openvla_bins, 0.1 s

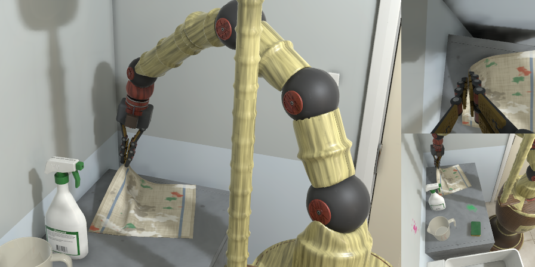R -215 70 1807, -22 85 49, 97 25 0, 2. Camera 960, 2 -90 -43

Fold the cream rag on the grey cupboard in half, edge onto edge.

152 126 132 133 133 142 0
